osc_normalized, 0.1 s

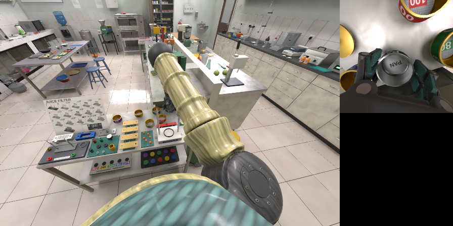R 766 -603 33, -1 0 -100, 93 38 0, 80. Base. Head -41 44. Camera 113 -55 802, 54 -47 -70, -65 -76 0

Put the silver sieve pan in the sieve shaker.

[0.001, -0.001, 0.061, 0.000, 0.000, 0.000, -0.25, 0.000, 0.000, 0.000, 0.000, 0.000]
